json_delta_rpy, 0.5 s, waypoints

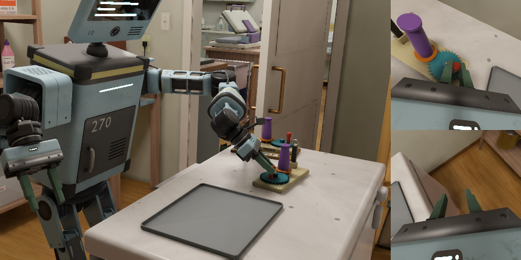R 401 -568 170, 61 -20 -77, -36 -93 -4, 43. L 622 144 67, 73 21 -66, 27 -96 -1, 17. Base. Camera 1053 -1139 563, -47 84 -27, 87 49 4

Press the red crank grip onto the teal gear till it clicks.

{"right": {"position": {"x": 4.2, "y": 0.5, "z": 0.8}}, "left": {"position": {"x": 1.2, "y": 1.1, "z": -9.3}, "rotation": {"roll": -0.2, "pitch": 1.4, "yaw": -0.6}, "grip": 0.01}}
